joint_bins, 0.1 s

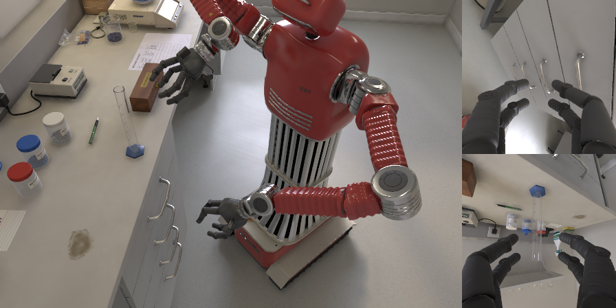R joints 150 31 -114 128 74 -84 17, 524 -141 1119, 81 -21 -55, 24 97 -3, 66, tips 18 -41 147, 18 41 147, -18 41 147, -18 -41 147. L joints 102 51 -119 112 -121 22 15, 576 130 790, 47 -54 -70, 23 -69 69, 36, tips 18 28 146, 18 -24 146, -18 -24 146, -18 24 146. Torso joints 326. Camera 927 678 1788, -43 -53 -73, -78 63 0

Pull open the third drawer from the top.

127 124 121 134 115 124 142 134 128 128 128 128 128 128 128 128 128 128 128 128 102 127 147 121 102 124 144 82 128 128 128 128 128 128 128 128 128 128 128 128 128
